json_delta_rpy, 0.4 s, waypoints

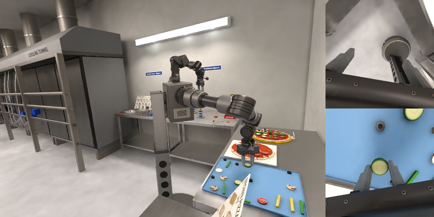R 368 -444 63, 1 0 -100, -99 13 -1, 37. L 377 414 412, 0 0 -100, 0 -100 0, 110. Base. Camera -178 -1303 624, 8 98 -20, 99 -10 -8

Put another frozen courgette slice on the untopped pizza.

{"right": {"position": {"x": 42.7, "y": 136.8, "z": 31.1}, "rotation": {"roll": 0.0, "pitch": 0.3, "yaw": 13.5}, "grip": 0.32}, "left": {"position": {"x": 0.9, "y": 0.6, "z": -0.5}}}
